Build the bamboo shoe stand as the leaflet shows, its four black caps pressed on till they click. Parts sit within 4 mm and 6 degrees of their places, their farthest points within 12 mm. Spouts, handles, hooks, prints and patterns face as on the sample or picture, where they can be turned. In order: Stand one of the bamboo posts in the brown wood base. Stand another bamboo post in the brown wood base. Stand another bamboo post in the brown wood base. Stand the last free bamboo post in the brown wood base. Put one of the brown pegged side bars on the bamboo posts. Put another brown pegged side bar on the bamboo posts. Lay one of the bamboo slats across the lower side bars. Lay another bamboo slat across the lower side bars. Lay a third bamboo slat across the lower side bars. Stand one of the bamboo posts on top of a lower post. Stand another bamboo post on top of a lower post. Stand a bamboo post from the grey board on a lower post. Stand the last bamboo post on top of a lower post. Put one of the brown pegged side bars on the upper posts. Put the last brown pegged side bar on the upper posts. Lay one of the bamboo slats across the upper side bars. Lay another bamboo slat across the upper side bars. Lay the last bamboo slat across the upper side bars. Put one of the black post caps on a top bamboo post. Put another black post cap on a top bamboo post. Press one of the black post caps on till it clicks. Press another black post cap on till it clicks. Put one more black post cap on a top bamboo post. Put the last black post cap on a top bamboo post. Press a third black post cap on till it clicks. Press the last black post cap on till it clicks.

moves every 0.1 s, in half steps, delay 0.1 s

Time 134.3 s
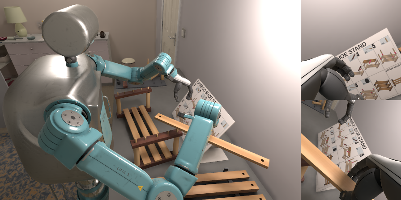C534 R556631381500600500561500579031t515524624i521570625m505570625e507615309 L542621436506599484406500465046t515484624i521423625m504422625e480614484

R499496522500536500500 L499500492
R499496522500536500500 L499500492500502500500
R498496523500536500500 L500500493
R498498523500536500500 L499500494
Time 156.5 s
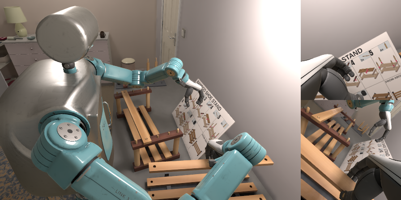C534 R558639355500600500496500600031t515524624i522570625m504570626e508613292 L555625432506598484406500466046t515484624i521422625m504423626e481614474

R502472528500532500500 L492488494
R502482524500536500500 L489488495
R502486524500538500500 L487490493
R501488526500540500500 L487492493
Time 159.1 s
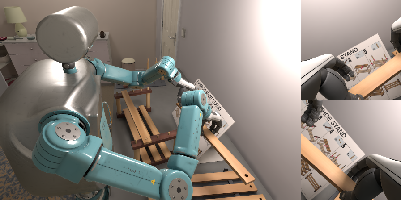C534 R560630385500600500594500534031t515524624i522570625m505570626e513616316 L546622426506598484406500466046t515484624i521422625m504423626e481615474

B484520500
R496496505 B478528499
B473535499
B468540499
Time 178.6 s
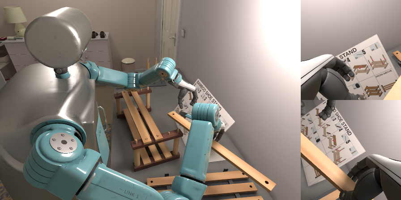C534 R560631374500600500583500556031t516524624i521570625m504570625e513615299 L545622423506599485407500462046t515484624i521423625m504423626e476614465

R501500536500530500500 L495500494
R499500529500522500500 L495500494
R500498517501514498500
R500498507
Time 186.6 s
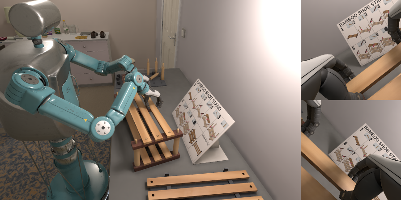C534 R504644449500600500593500535031t516524624i520570625m503570625e451621379 L491644490504599484405499469031t515481624i522435625m504435625e416624538

R498512499 L500506500500500500500
R498514499 L500508500
hold
R498514499
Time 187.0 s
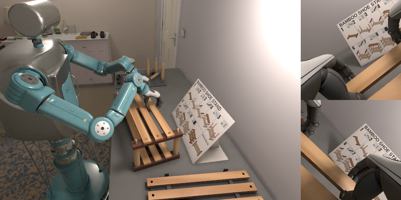C534 R504644450501600501593499535031t515524624i520570625m503570625e450622379 L491645490505599484405500469031t515481624i522435625m504435625e416625538

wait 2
R500510500t500516496i500489497m501495498 L500504500t501483497i499510497m501506498
R502506501t501500500i500499500m500499500 L500502500t499500500i500501500m500501500
R502502501t500499500i500501500m500501500 L502502501t500501500i500499500m500499500
Rt500499500i500502500m500502500 L500500500t500501500i500498500m499498500
R500500500t500499500i500502500m500503500 L500500500t500501500i500498500m500498500
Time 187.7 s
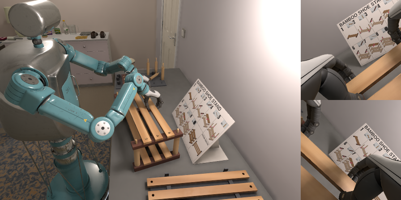C534 R504645450500600501594499535034t515522624i520571625m503571625e451622379 L491645490505599484405499469034t515483624i522434625m504434625e416625538

R500496500t500498500i500503500m500503500 L500496500t500502500i500497500m500497500
R500486500t500495500i500505500m500504500 L500478500t500504500i500492500m500491500
R500476500t500496500i500504500 L503456500500502500500t500502500m500492500
R500464500t500498500i501502500 L517448497503506500500t500499500i499494500
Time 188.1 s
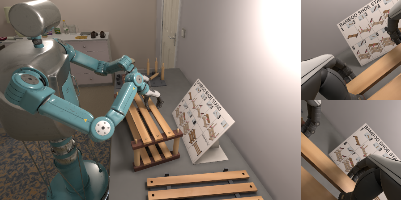C534 R504643450500600500594499535040t515519624i520574625m503574625e451621379 L491643490504599484405499469040t515485624i522430625m504430625e417624538

R500456503 L533454492504512501500t500496500
R499460509499494502500 L548476488507522500500e534462487
R495472514499486502500 L557498487510530500500
R493486517500480500500 L564512487512534501500
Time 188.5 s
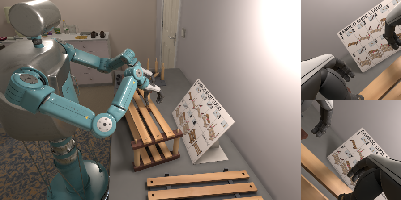C534 R504635450500600500593500537044t515517624i521576625m503576625e453617381 L497634489503599487402500478044t515484624i521424625m504424625e423617536

R493498517500478500500 L568516485512534501500
R495502514500480500500m501500500 L566518484511532498500
R495504514500484500500 L563516484511530498500
R496504509500488500500 L551514488508524499500
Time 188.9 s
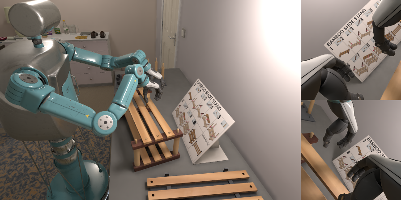C534 R503634454500600500586500550044t515517624i521576625m504576625e454616381 L511637486500600495400500502043t515483624i521424625m504424625e430611529

R497504508500492500500 L536510491506518499500
R498502503500496500500 L517506497
L506500499
R500500500
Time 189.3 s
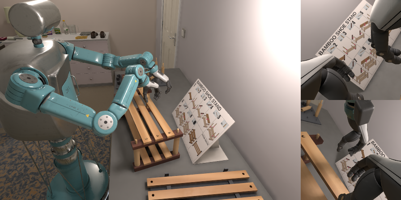C534 R502634455500600500583500556044t515517624i521576625m504576625e454616382 L519639485499600500401499516043t515483624i521424625m504424625e434607524

L500500500500500500500
hold
hold
B501503500
B502509500
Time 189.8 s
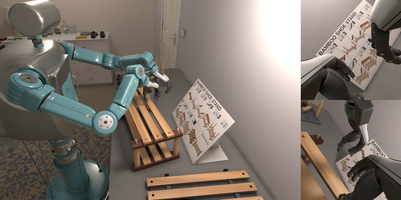C534 R502634455500600500583500556044t515517624i521576625m504576625e454616382 L519639485499600500401499516043t515483624i521424625m504424625e434607523

B503515500
B504522501
B505528501
B506534500
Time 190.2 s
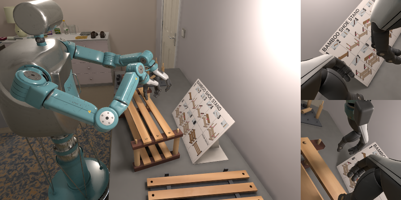C534 R502634463500600500583500556044t515517624i521576625m504576625e454616388 L519639493499600500401499516043t515483624i521424625m504424625e434607530

B507539500
B507544501
B508549501
B509553501
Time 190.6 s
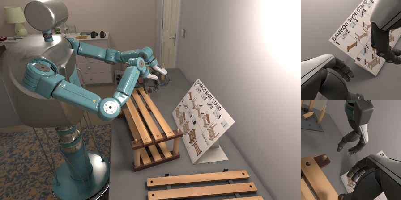C534 R502634482500600500583500556044t515517624i521576625m504576625e454616406 L519639511499600500401499515043t515483624i521424625m504424625e433607547

B510557501
B511561501
B512564500
B512566501
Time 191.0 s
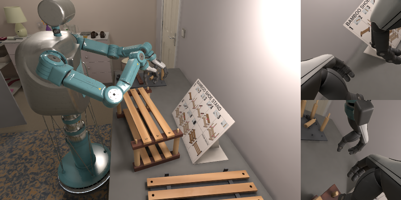C534 R501634509500600500583500556044t515517624i521576625m504576625e454616431 L518639538499600500401499515043t515483624i521424625m504424625e433607573

B512567501
B512569501
B512570501
B512570501
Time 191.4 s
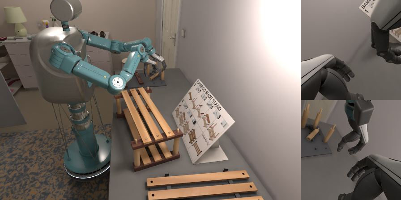C534 R501634540500600500583500557044t515517624i521576625m504576625e453616462 L518639570499600500401499515043t515483624i521424625m504424625e432607604

B512570501
B512569501
B512567501
B512564501
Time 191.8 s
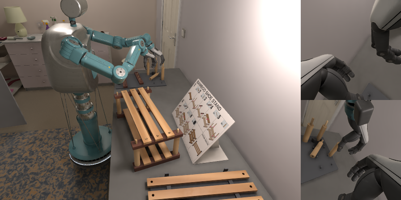C534 R500634573500600500582500557044t515517624i521576625m504576625e453616494 L517639602499600500401499515043t515483624i521424625m504424625e431607636

B511562501
B510559501
B510555501
B509551500
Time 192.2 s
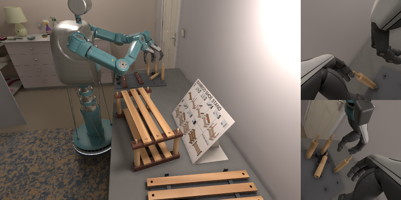C534 R499634601500600500582500557044t515517624i521576625m504576625e453616523 L516639630499600500401499514043t515483624i521424625m504424625e430607665

B508547500
B507542501
B506536501
B506530500
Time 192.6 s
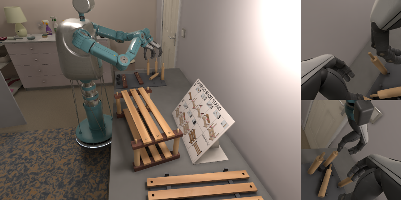C534 R499634622500600500582500557044t515517624i521576625m504576625e452616545 L515639651499600500401499514043t515483624i521424625m504424625e429607686

B505525500
B503519500
B502512500
B501506500
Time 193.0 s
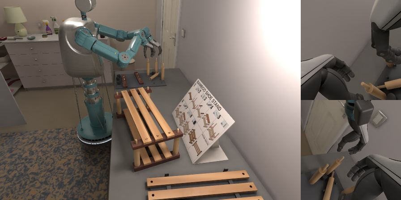C534 R499634632500600500582500557044t515517624i521576625m504576625e452616557 L515639662499600500401499514043t515483624i521424625m504424625e429607698

hold
hold
hold
hold
R501500498
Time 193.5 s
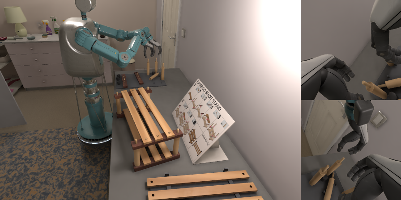C534 R499634632500600500582500557044t515517624i521576625m504576625e452616558 L515639662499600500401499514043t515483624i521424625m504424625e429607699

R507500487
R511500478500502500500
R508500481
hold
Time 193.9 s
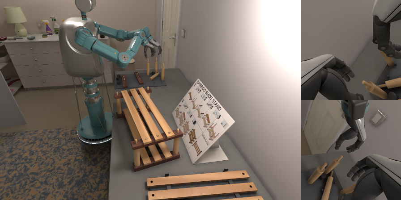C534 R500634629500600500583500556044t515517624i521576625m504576625e452616556 L515639662499600500401499514043t515483624i521424625m504424625e429607699

hold
hold
L503506492t500497500i500501500m501501500
L507512483500502500500t500492499i500504500m501503500
L508514481t500497500i500501500m500501500
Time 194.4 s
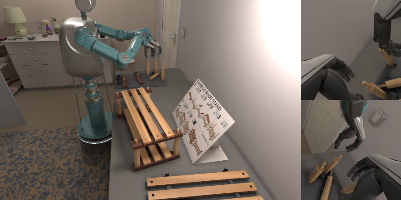C534 R500634629500600500583500556044t515517624i521576625m504576625e452616556 L515640662499600500401499514043t515482624i521424625m504424625e429607699

L509510484500504497500t500501500
L504506491t500503500
Lt500502500
hold
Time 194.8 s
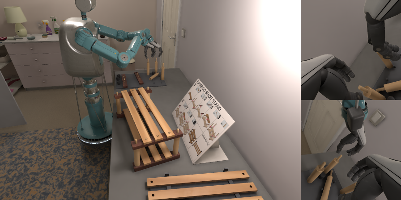C534 R500634629500600500583500556044t515517624i521576625m504576625e452616556 L517642658500600500401500516039t515480624i521426625m504426625e430607696

hold
L500524500
L500548500502498501500
L500566500
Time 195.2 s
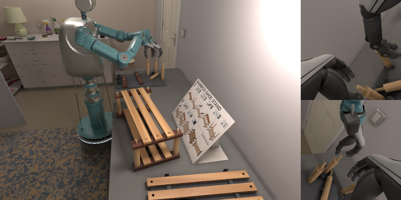C534 R500634629500600500583500556044t515517624i521576625m504576625e452616556 L517645658500600500401500516040t515480624i521425625m504426625e430608696

L502570501
L502558501
L500538500
L498518499
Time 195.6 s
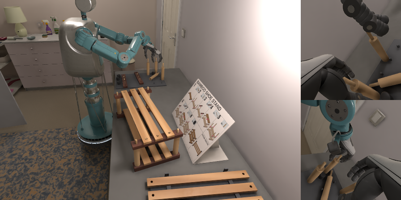C534 R500634629500600500583500556044t515517624i521576625m504576625e452616556 L517658658500600500401500515040t515480624i521425625m504426625e428613693

L498508499
hold
hold
Rt500502500i500498500m500498500 Lt500497500i500502500m500503500
Rt500505499i500497500m500499500 Lt500495500i500504500m500505500
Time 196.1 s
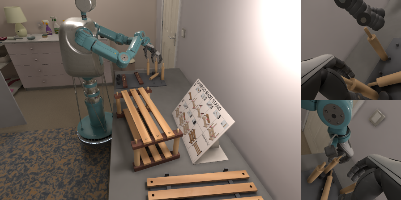C534 R500634629500600500583500556044t515517624i521576625m504576625e452616556 L517660658500600500401500515040t515480624i521425625m504426625e427614693

Rt500502500i500498500m500499500 Lm500505500
Rt500506499i500497500m500499500 Lt500496500i500504500m500505500
Rt500499500i500501500 Lt500496500i500504500m500505500
Ri500501500 Li500504500m500505500
